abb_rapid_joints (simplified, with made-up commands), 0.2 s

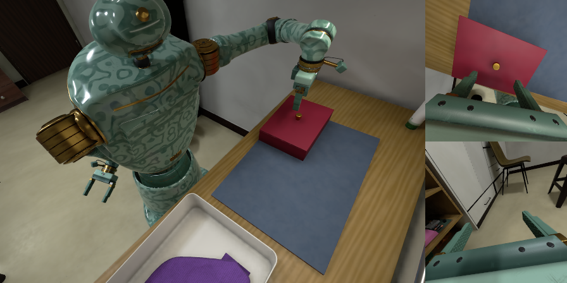R joints -34 -1 -29 39 46 121 149, -132 -323 497, 36 -89 -28, -93 -36 -4, 110. L joints 105 79 -69 120 -131 132 2, 452 379 890, 0 0 -100, 16 -99 0, 80. Torso joints 142. Base. Camera 657 -242 1367, -50 45 -74, 74 67 -9
T_ROB_R: MoveAbsJ [-34.1,-1.1,-29.4,39.3,45.8,121.3,149.1], v10, fine, tool0;
T_ROB_R: g_MoveTo 110.0;
T_ROB_L: MoveAbsJ [105.0,78.7,-69.2,119.6,-130.7,132.4,2.3], v10, fine, tool0;
T_ROB_L: g_MoveTo 79.9;
Set_torso [141.8];
Set_base [0.0,0.0,0.0];

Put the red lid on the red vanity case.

T_ROB_L: MoveAbsJ [109.7,78.3,-68.4,120.2,-132.0,139.9,-0.9], v200, fine, tool0;
Set_base [0.1,0.0,0.0];
